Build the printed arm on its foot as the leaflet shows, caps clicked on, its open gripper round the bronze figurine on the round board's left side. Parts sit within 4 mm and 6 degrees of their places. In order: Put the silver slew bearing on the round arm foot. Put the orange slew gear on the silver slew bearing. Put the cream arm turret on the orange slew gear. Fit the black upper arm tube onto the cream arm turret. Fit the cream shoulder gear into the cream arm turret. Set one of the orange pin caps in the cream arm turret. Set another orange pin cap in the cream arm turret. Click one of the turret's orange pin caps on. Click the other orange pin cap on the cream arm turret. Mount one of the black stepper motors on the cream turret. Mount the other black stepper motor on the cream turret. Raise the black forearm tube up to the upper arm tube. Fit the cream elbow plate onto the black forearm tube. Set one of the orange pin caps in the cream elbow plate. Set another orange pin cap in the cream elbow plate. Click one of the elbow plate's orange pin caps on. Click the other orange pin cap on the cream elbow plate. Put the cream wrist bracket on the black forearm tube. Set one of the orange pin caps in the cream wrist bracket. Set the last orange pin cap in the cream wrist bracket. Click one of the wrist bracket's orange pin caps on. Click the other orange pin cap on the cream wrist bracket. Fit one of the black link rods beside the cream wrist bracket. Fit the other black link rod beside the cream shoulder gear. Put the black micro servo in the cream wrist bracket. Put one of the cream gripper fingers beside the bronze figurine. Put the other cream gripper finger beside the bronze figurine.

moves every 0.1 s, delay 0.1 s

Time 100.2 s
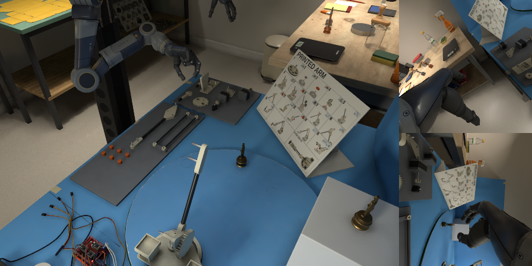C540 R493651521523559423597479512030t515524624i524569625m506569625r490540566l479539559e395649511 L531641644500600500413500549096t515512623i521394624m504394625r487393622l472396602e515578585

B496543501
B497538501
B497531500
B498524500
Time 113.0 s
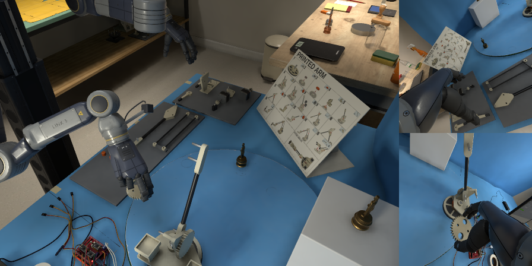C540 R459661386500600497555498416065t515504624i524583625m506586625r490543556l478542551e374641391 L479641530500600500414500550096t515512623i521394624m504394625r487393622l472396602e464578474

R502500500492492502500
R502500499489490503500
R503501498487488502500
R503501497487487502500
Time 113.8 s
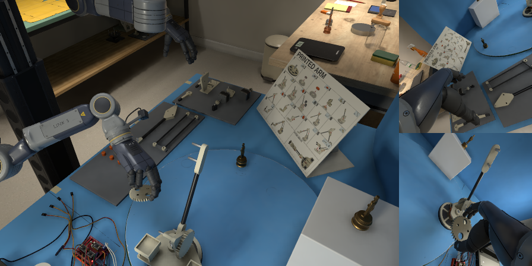C540 R462662384499593463579479443065t515504624i524583625m506586625r490543556l478542551e371640387 L479641530500600500414500550096t515512623i521394624m504394625r487393622l472396602e464578474

R502501497487487503500
R502501498487487502500
R502501498487488502500t502508501
R502502498487488503500
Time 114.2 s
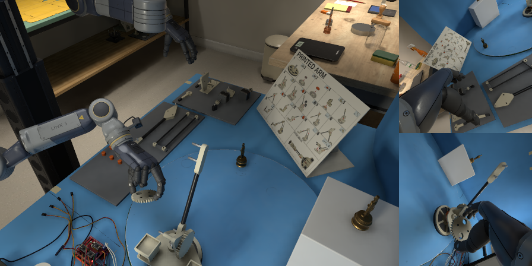C540 R464662382504584445590473465065t515504624i524583625m506586625r490543556l478542551e367639385 L479641530500600500414500550096t515512623i521394624m504394625r487393622l472396602e464578474

R502502498487487503500e494492489
R502502498487487503500
R502501497487487503500
R502502497487487503500
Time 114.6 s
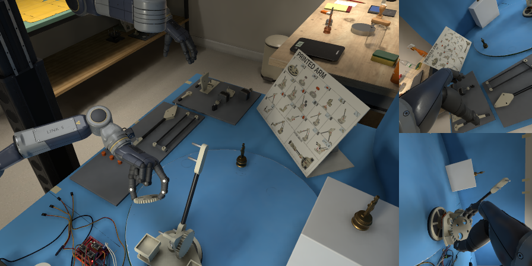C540 R466663380513570429596474492065t516504625i524583625m506586625r490543556l478542551e364635380 L479641530500600500414500550096t515512623i521394624m504394625r487393622l472396602e464578474

R502501497487488502500
R501502497487488502500
R501502497487487503500
R502501497487487503500
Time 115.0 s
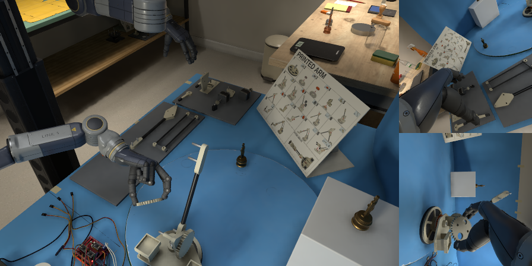C540 R467664378525555420596479516065t516504625i524583625m506586625r490543556l478542551e361632375 L479641530500600500414500550096t515512623i521394624m504394625r487393622l472396602e464578474

R502501497487488503500e498485486
R501502496487488503500
R502502496487487503500
R502502496487487503500
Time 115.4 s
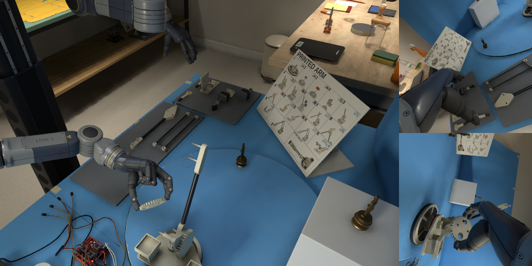C540 R469664376539540417592489538065t516504625i524583625m506586625r490543556l478542551e360625370 L479641530500600500414500550096t515512623i521394624m504394625r487393622l472396602e464578474

R501502496487487503500t500509500
R501502497487488503500
R501502496487488503500
R502501496487487503500
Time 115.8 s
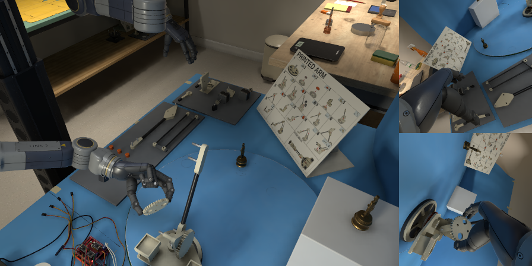C540 R471665374553525419583503556065t515505625i524583625m506586625r490543556l478542551e358620366 L479641530500600500414500550096t515512623i521394624m504394625r487393622l472396602e464578474

R502501496487487503500
R501502495487487503500e501486492
R501501495487488503500e502486493
R502501495487488503500e502487494
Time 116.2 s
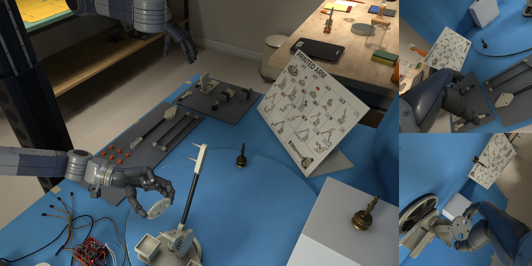C540 R472665373566514426572517567065t515505625i524583625m506586625r490543556l478542551e358614363 L479641530500600500414500550096t515512623i521394624m504394625r487393622l472396602e464578474

R502502496487487503500e502488495
R502502495487487503500e502489495
R502501495488488503500e504488495
R504501494489489502500e508486495
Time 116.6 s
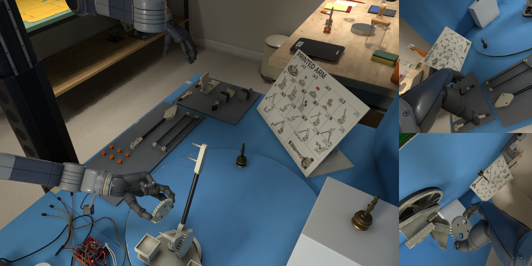C540 R474666370580503440555537575065t515505625i524583625m506586625r490543556l478542551e359608360 L479641530500600500414500550096t515512623i521394624m504394625r487393622l472396602e464578474

R506500493490490502500e512485496
R507500494492492502500
R508500494495495501500
R507499496
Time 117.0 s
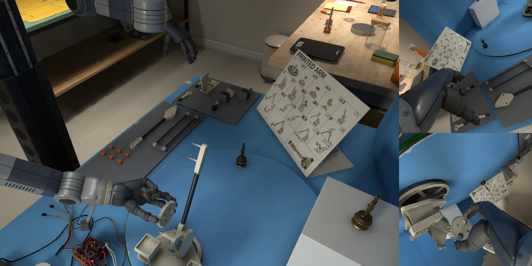C540 R477666368586499450545547576065t515505625i524583625m506586625r490543556l478542551e364603359 L479641530500600500414500550096t515512623i521394624m504394625r487393622l472396602e464578474

R505499498499499500500
R502498499
R500499500
hold
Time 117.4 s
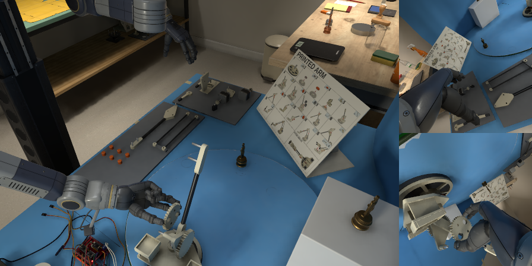C540 R479666367587498451544548576065t515505625i524583625m506586625r490543556l478542551e366602359 L479641530500600500414500550096t515512623i521394624m504394625r487393622l472396602e464578474

hold
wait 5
R498505498
R497511494500501500500
R496514492
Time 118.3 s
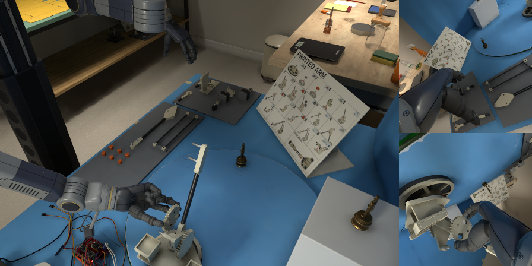C540 R478668365587498450544548576065t515505625i524583625m506586625r490543556l478542551e366603359 L479641530500600500414500550096t515512623i521394624m504394625r487393622l472396602e464578474

R496514492e502508503
R496514492e499512504
R496512492
R498508495
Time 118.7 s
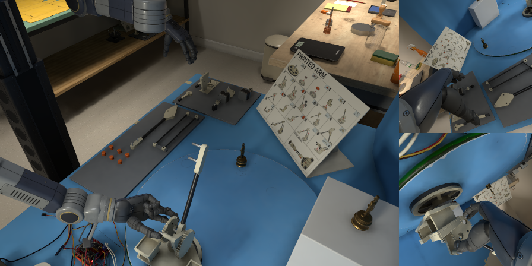C540 R477675361587498450545548576065t515505625i524583625m506586625r490543556l478542551e366606361 L479641530500600500414500550096t515512623i521394624m504394625r487393622l472396602e464578474

R501502498499501501500
R503499499
R503499499500500500500
R503499498
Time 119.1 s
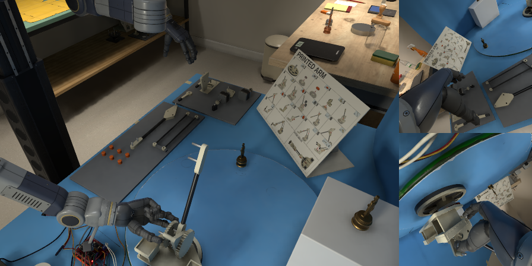C540 R478676360586498450545548575065t515504625i524583625m506586625r490543556l478542551e368607361 L479641530500600500414500550096t515512623i521394624m504394625r487393622l472396602e464578474

R503499497
R502499499
hold
hold
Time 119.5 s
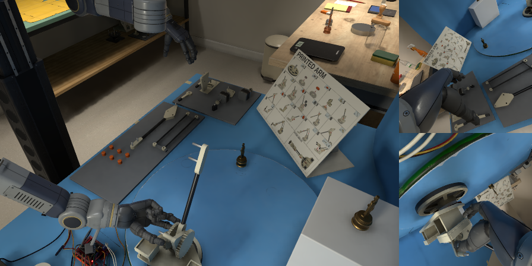C540 R479676359586498450545548575065t515505625i524583625m506586625r490543556l478542551e369606361 L479641530500600500414500550096t515512623i521394624m504394625r487393622l472396602e464578474

R501499500
R502499499
R503499498
R504499497499500499500e504503502
R503499497e501507503
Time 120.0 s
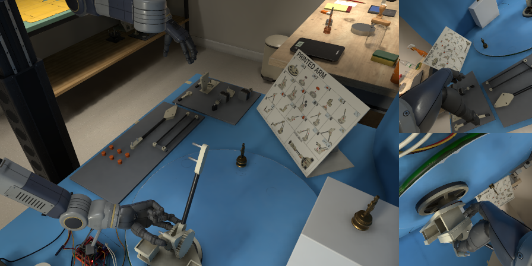C540 R481676358587498450545549575065t515505625i524583625m506586625r490543556l478542551e371607362 L479641530500600500414500550096t515512623i521394624m504394625r487393622l472396602e464578474

R502500498e500504502
Re502502501
hold
hold
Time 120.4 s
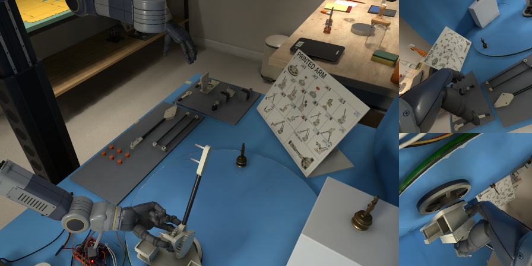C540 R481676357586497450545549575065t515505625i524583625m506586625r490543556l478542551e370608362 L479641530500600500413500550096t515512623i521394624m504394625r487393622l472396602e464578474

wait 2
Rt501506500i500494500
Rt500502500i500498500
Rt500499500i500501500m500501500
Rt500498500i500502500m500503500
Rt500497500i500503500m500504500
Rt500496500i500504500m500505500
R499499501500499500500t500495500i500510500m500508500r500498504l500498504
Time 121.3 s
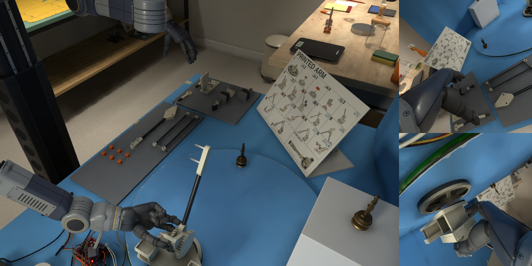C540 R482676357586497450545549575071t515502624i524586625m506589625r490543556l478542551e370608362 L479641530500600500414500550096t515512623i521394624m504394625r487393622l472396602e464578474

Rt500497500r500499504l500499503
Rr500498507l501498506
Rl501499503
Rr500500504l500500502
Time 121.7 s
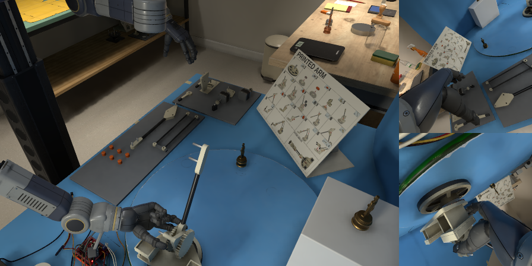C540 R482676357587497451544549575083t515498624i524595625m506596625r490541561l478540555e371607362 L479641530500600500414500550096t515512623i521394624m504394625r487393622l472396602e464578474

R497499502r500500502l500500502
R494499504r500500502
R487499508500500499500
R481500512r500500502l500500502
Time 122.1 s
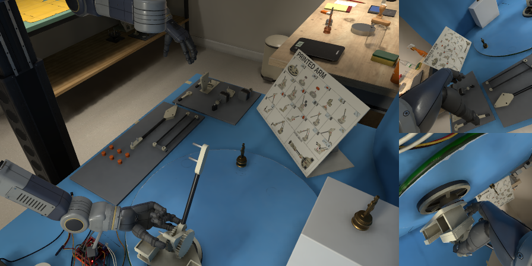C540 R480676358587497451544549575083t515498624i524595625m506596625r490541565l478539558e367608361 L479641530500600500414500550096t515512623i521394624m504394625r487393622l472396602e464578474

R480499512
R483499510
R490500506
Rl501500500
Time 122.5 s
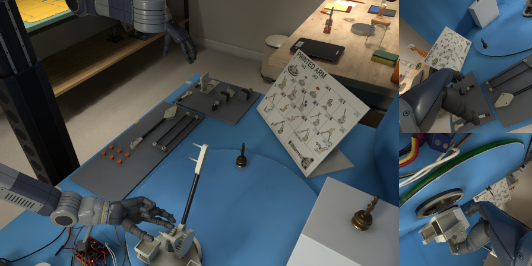C540 R472676363587497451545548575083t515498624i524595625m506596625r490541566l478539559e360610361 L479641530500600500413500550096t515512623i521394624m504394625r487393622l472396602e464578474

hold
hold
hold
Rt501499500i499502500m500494500
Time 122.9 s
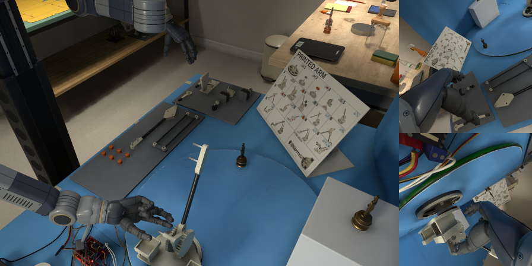C540 R472676363587497451545548575083t515498624i524595625m506596625r490541566l479540559e360610361 L479641530500600500414500550096t515512623i521394624m504394625r487393622l472396602e464578474

Rt501496500i496505500m499474492
Rt500492499i493508499m499453471
Rt500492499i493508499m500456455
Rt500494499i495505499m501475459
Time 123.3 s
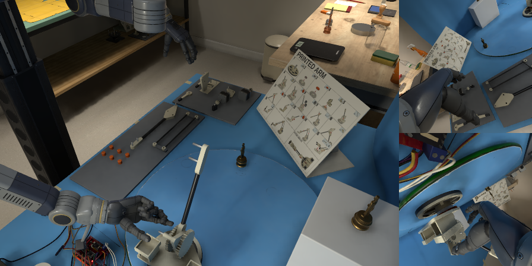C540 R472676363587497451545548575071t515489623i517605624m506546589r490541566l479540559e360610361 L479641530500600500414500550096t515512623i521394624m504394625r487393622l472396602e464578474

hold
hold
Rm500500498
hold
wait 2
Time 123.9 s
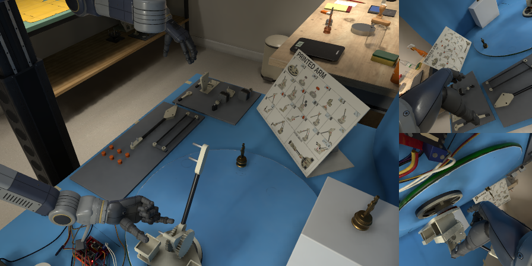C540 R472676363587497451545548575072t515488623i515606624m506544575r490541566l479540559e360610361 L479641530500600500414500550096t515512623i521394624m504394625r487393622l472396602e464578474

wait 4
R497499504501500502500t500506501i500494501
R494499509502500504500t500515502i500483502e492501500
R490499515504501508500t500515501i500483501
R487500521505501510500t500512500i500486500
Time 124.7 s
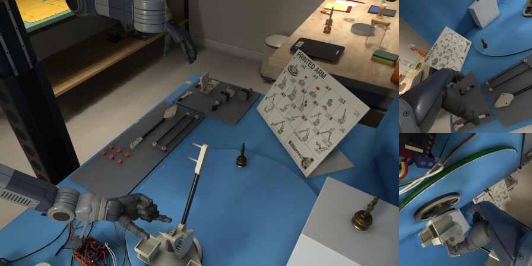C540 R470677366587504450542549577052t515500625i515591625m506544575r490541566l479540559e356610361 L479641530500600500414500550096t515512623i521394624m504394625r487393622l472396602e464578474

R487499522505500510500t500510500i500488500
R489500524506499509500t500513500i500487500e467536520
R490499521505499508500t500513500i500487500e461557539
R489497517505500509500t500510500i500488500e471552544
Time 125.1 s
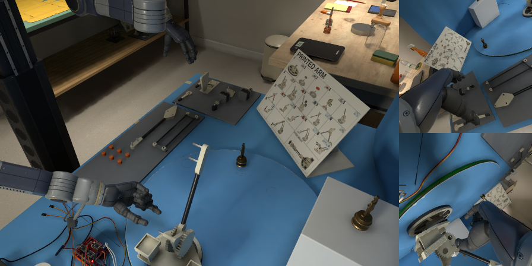C540 R465677377585520452534547581030t515514625i515576625m506544575r490541566l479539559e342625370 L479641530500600500414500550096t515512623i521394624m504394625r487393622l472396602e464578474

R485499521506501513500t500509500i500493500
R482500529508501516500t500509500
R481500531508501517500t500500499i500498500
R481501532508501517500t500511497i501485497m500500498r500500498l500500499
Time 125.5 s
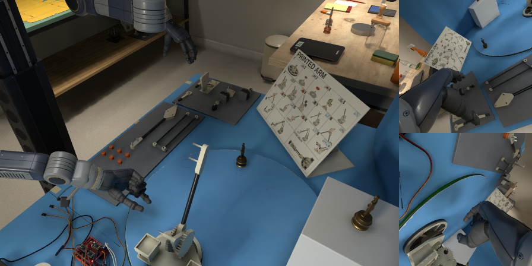C540 R457678388578544454525545586018t515524625i516569625m506544575r490541566l479539559e337637383 L479641530500600500413500550096t515512623i521394624m504394625r487393622l472396602e464578474

R481501533509501517500t499503500i499497500m500500499r500499500l500499500
R481500533509500517500t501514497i501489497m500500499r500500499l500500499
R480501533509500517500t503527491i504478491m500500497r500500497l500500498
R481501533509501517500t500498501i499505501m500500501r500500501l500500501
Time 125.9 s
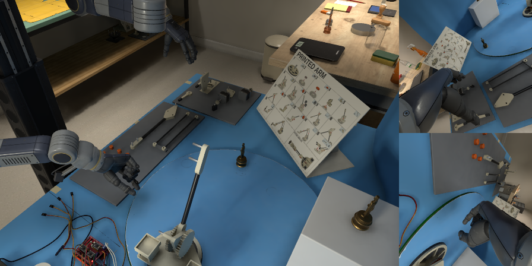C540 R449679402563567461516538591000t516538621i518554622m506544573r490540565l479539558e341638383 L479641530500600500414500550096t515512623i521394624m504394625r487393622l472396602e464578474

R482501533509501516500i497512503r500500501
R482501533509500516500i495514504l500500502e517499496
R482501532509500517500
R482501531509501517500i499501500
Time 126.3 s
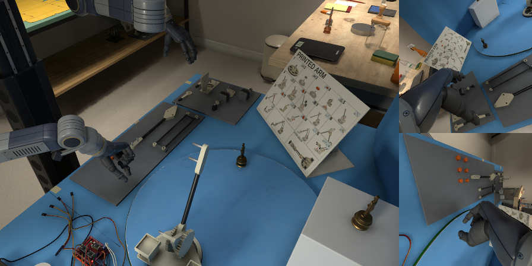C540 R439681419540587473507526596012t515528624i516566626m506544574r490540566l478539560e348638382 L479641530500600500414500550096t515512623i521394624m504394625r487393622l472396602e464578474

R482502531509501516500
R481502532509500516500
R482502532509500517500
R482502532509501517500
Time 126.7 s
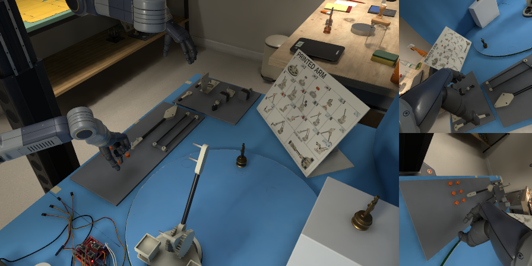C540 R431682431519597484503516599012t515527625i515566625m506544574r490540566l478539560e355639384 L479641530500600500414500550096t515512623i521394624m504394625r487393622l472396602e464578474

R482502532509501516500i500501500
R482503531509500516500
R484505529508500515500
R485507526507501514500
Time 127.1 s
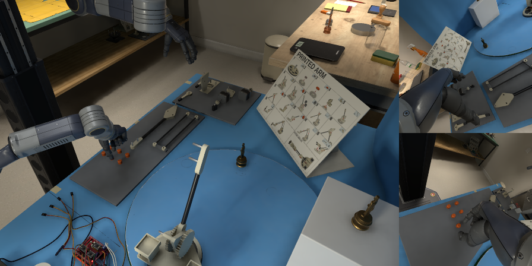C540 R423684446495600497502503600013t515527625i515566625m506544574r490540566l478539560e361642387 L479641530500600500414500550096t515512623i521394624m504394625r487393622l472396602e464578474

R488509520506501511500
R491510514504500507500
R495509508502500503500
R498507503501500501500
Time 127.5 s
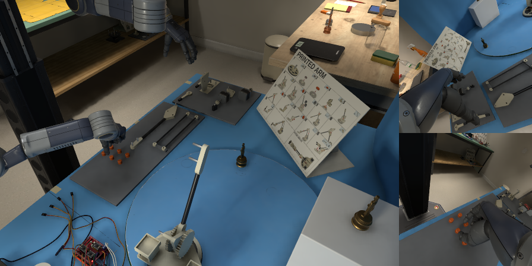C540 R419688453483598504503497600013t515527625i515566625m506544574r490540566l478539560e363643390 L479641530500600500414500550096t515512623i521394624m504394625r487393622l472396602e464578474

R499504501
hold
hold
R499500500
R499503500
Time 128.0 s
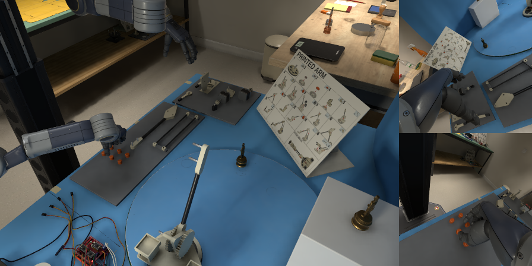C540 R419689453483598504502497600013t515527625i515566625m506544574r490540566l478539560e362644391 L479641530500600500414500550096t515512623i521394624m504394625r487393622l472396602e464578474

R500507500
R500512500
R500516500
R500515500
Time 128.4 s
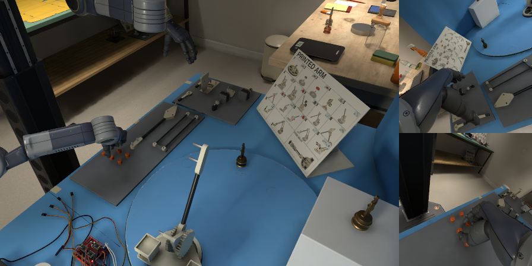C540 R419693453483598504502497600013t515527625i515566625m506544574r490540566l478539560e362644392 L479641530500600500414500550096t515512623i521394624m504394625r487393622l472396602e464578474

R500512500
R499508500
R499505500
hold
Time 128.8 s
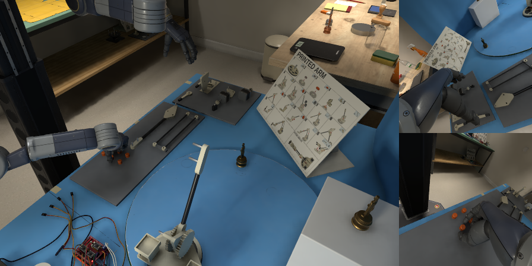C540 R420698453483598504503497600013t515527624i515566625m506544574r490540566l478539560e362645393 L479641530500600500414500550096t515512623i521394624m504394625r487393622l472396602e464578474

hold
Rt500505500i500496500
hold
Ri500496500
Rt499506499i500496500
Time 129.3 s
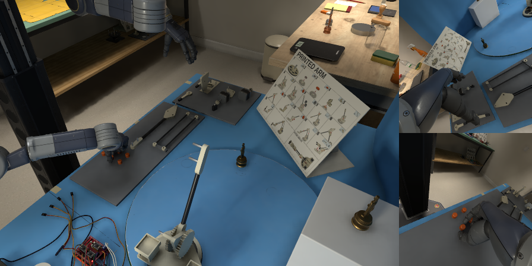C540 R420698452483598503503497600010t516529625i516563625m506544574r490540566l478539560e362645392 L479641530500600500414500550096t515512623i521394624m504394625r487393622l472396602e464578474

Rt499506499i500496500
Ri500496500
Rt499506499i500495500
Rt499507499i500495500
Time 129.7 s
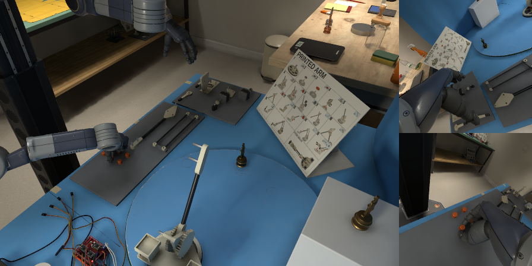C540 R420698452483598503503497600006t516530625i516558626m506544574r490540566l478539560e362645392 L479641530500600500414500550096t515512623i521394624m504394625r487393622l472396602e464578474

Ri500495500
Rt500506499i501497499
Rt500510497i501493497m500500497r500500498l501500498
Rt501514495i502490495r500500497
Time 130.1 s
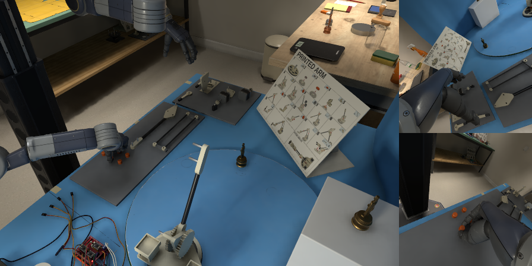C540 R420698452483598503503497600005t516530625i516556626m506544574r490540566l479539559e362645392 L479641530500600500414500550096t515512623i521394624m504394625r487393622l472396602e464578474

Rt500514496m500500497l501500497
R498500502t500515496m500500497r500500497
R498495502i501491497m500500497r500500497l501500497
R499488501t501512497i501492498m500500497
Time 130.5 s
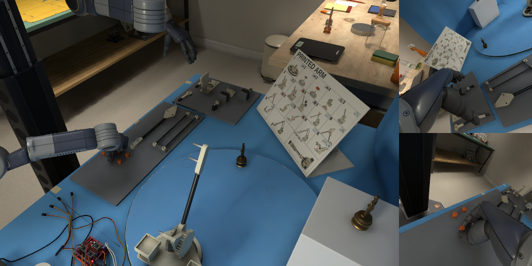C540 R420698453483598503502497600004t515531624i516556625m506544570r490540562l479539557e362645392 L479641530500600500414500550096t515512623i521394624m504394625r487393622l472396602e464578474

R502483497500499499500t501508498i501494498m500500497r500500497l500500498
R504481492498499497500t501506499i501494498m500500497l500501498e502497495
R507482486495499494500r500501498
R511485479493499491500l500501499
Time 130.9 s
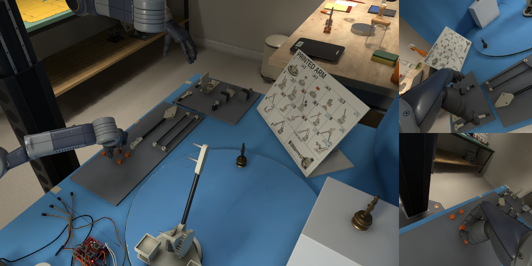C540 R421690450486599501501499600004t515532625i516557625m506544567r490540559l479540554e363643390 L479641530500600500414500550096t515512623i521394624m504394625r487393622l472396602e464578474

R515488474491498488500r500502500
R517492470489498487500t502507498
R518494468488498486500m500500501l500500501
R519494467488498486500
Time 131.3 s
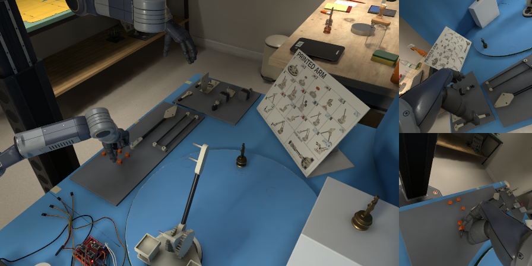C540 R429686437504599486500514599004t515532625i516557625m506544566r490542559l479540553e363639384 L479641530500600500414500550096t515512623i521394624m504394625r487393622l472396602e464578474

R519494467489498486500
R518495467489498486500
R518495468488498485500
R518495468488498485500
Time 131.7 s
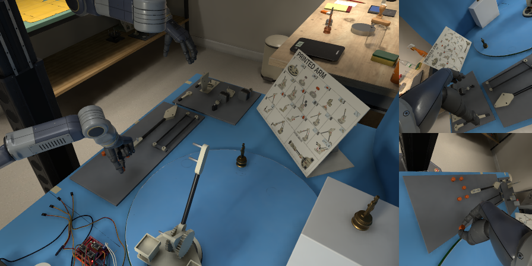C540 R440683420528590468502533594004t516532625i516557625m506544567r490542559l478540554e360635379 L479641530500600500414500550096t515512623i521394624m504394625r487393622l472396602e464578474

R519494467489498486500
R519495468489497486500
R519495467488497486500
R519495467488498485500
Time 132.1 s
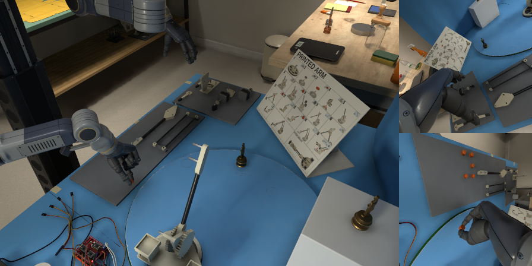C540 R448681406546577456506546588004t516532625i516557625m506544567r490542559l478540554e356633376 L479641530500600500414500550096t515512623i521394624m504394625r487393622l472396602e464578474

R519496468489498485500
R518496468489498486500
R518495467488498486500t500508498i501492498m500500499l500500499
R519495467488498485500t500509498i501491498m500500498r499500499
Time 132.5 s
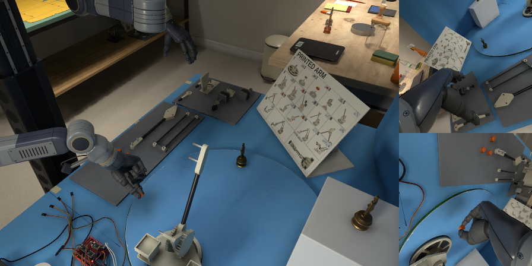C540 R457678391562557446516559579004t516532625i516557625m506544567r490542559l478540554e351633376 L479641530500600500414500550096t515512623i521394624m504394625r487393622l472396602e464578474

R519496467489498485500t501510497i502490497m500500497r499500498l500501498
R519496467489498486500t501511497i502488496r499501497
R520497468489498487500t501512496i502487495m500501498r500501498l500501498e500499499
R520497471490498488500e504498498
